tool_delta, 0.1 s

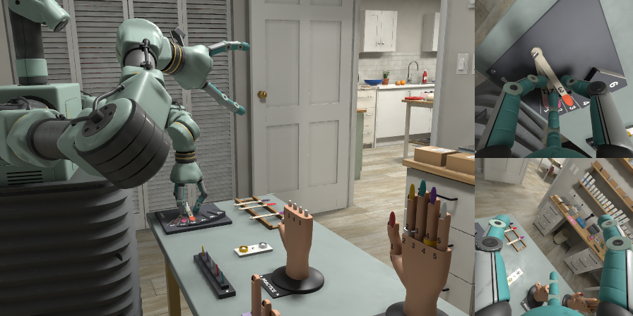R -22 23 915, 65 29 71, 76 -13 -64, 142, tips 0 -82 147, 71 41 147, -71 41 147. L -160 408 1155, -1 100 0, 97 0 26, 26, tips 0 22 147, 18 -11 147, -18 -11 147. Base. Camera 1201, -1 21 98, 100 3 0

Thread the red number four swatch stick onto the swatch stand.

R500500500500500500500 L500500493500500499501t500500499i500500500m500500500 B500500500
